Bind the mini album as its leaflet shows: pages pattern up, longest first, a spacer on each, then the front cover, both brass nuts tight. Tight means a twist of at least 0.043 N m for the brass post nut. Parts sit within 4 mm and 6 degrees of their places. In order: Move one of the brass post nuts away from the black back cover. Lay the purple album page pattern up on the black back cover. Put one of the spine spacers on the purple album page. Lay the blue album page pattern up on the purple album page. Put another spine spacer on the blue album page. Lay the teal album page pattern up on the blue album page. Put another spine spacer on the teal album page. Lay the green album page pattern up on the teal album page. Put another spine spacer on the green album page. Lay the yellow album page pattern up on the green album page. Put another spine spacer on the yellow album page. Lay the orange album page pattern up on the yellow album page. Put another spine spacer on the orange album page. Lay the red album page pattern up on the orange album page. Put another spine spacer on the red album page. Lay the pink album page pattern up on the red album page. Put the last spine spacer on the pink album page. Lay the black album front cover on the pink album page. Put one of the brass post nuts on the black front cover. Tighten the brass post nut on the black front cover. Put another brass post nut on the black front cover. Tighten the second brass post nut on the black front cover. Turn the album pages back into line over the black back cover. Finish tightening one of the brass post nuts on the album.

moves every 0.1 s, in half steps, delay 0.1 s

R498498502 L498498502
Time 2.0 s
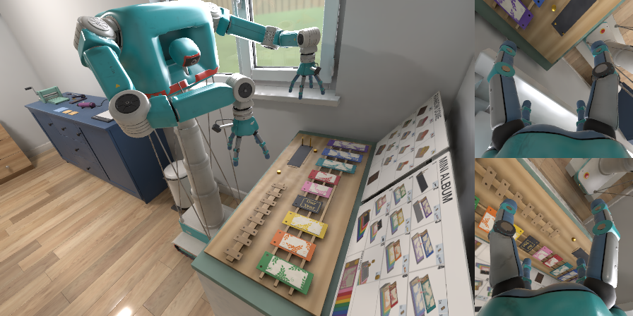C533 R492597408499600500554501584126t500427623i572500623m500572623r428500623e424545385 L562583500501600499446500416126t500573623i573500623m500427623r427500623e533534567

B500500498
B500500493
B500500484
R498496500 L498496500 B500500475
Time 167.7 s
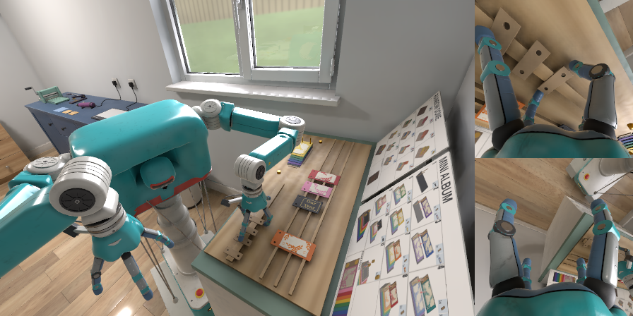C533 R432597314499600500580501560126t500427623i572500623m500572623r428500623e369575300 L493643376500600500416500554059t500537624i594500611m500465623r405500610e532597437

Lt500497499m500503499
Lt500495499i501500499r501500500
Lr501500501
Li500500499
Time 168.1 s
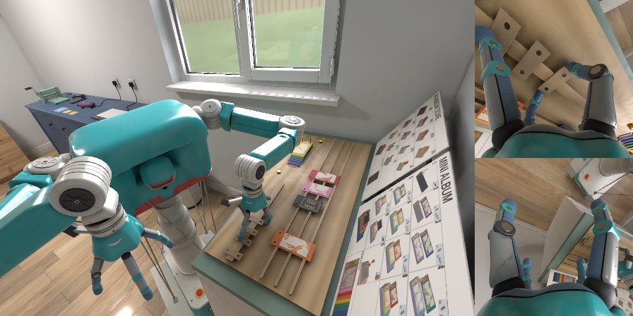C533 R432597314499600500580501560126t500427623i572500623m500572623r428500623e369575300 L493643376500600500416500554055t500535623i593500611m500467623r406500610e532597436

Lm500504499
Lt500498500i501500499r500500499
Lr501500500
hold
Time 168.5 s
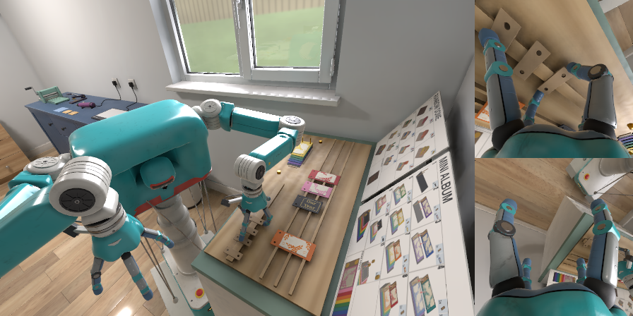C533 R432597314499600500580501560126t500427623i572500623m500572623r428500623e369575300 L493643376500600500416500554055t500535623i590500614m500466623r407500612e532597436

Lr502500502
L500492502
L500484502
L503476509
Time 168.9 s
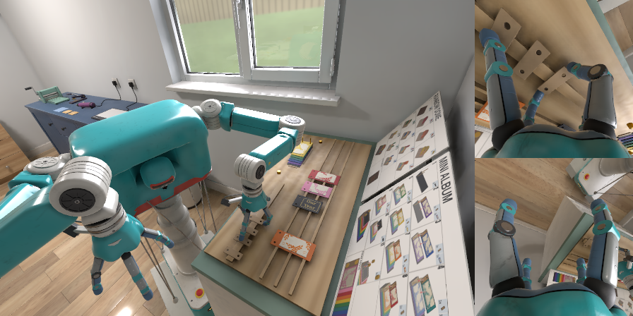C533 R432597314499600500580501560126t500427623i572500623m500572623r428500623e369575300 L493642376500600500416500554055t500535623i590500614m500466623r409500613e532597436

L513474522
L526476542
L539482565500498500500
L548486580
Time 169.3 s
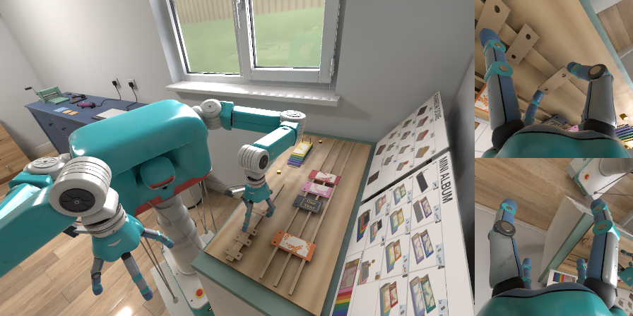C533 R432597314499600500580501560126t500427623i572500623m500572623r428500623e369575300 L497638383500600500416500554055t500535623i590500614m500466623r410500614e534594442

L553486587
L555486589
L555486591
L555486591
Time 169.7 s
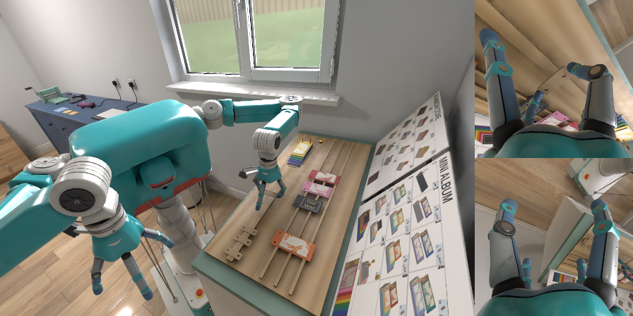C533 R432597314499600501580501560126t500427623i572500623m500572623r428500623e369575300 L508636401500600500416500554055t500535623i590500614m500467623r410500614e537588465

L557486592500500500500
L557486592
L557486592
L557486592
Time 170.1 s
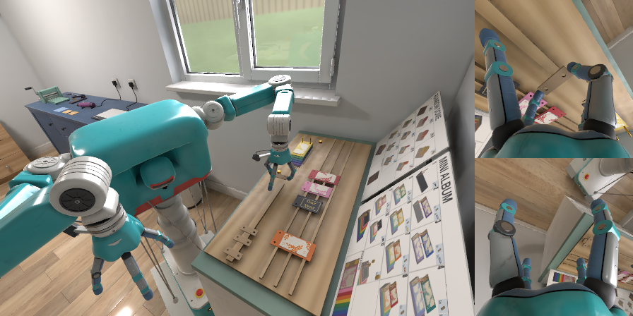C533 R432597314499600500580501560126t500427623i572500623m500572623r428500623e369575300 L521633421500600500416500554055t500535623i590500614m500466623r410500614e532574489

L555486589
L557486590
L557486592
L556486594e439436527
